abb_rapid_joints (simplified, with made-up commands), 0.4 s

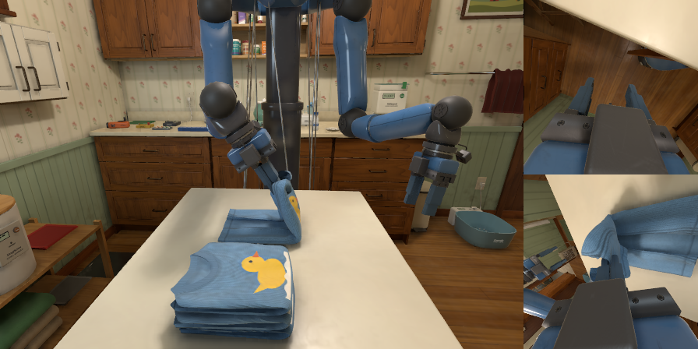R joints -14 14 98 33 -102 22, 498 7 950, -1 54 -84, 1 -84 -54, 5. L joints 29 4 105 12 -108 -103, 428 357 884, 9 -17 -98, -98 -20 -5, 60. Torso joints 732. Base. Camera 1073 35 1180, -94 -10 -33, -10 99 -1
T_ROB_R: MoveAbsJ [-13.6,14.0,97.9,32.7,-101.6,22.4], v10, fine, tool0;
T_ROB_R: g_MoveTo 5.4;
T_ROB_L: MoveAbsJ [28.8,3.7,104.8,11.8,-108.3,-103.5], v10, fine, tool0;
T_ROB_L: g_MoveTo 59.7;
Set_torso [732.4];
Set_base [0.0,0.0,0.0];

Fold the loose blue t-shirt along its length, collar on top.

T_ROB_R: MoveAbsJ [-8.4,12.0,96.1,39.0,-99.4,17.0], v80, fine, tool0;
T_ROB_R: g_MoveTo 0.0;
T_ROB_L: MoveAbsJ [28.7,3.7,104.8,11.8,-108.3,-103.5], v10, fine, tool0;
Set_base [0.0,0.1,0.0];
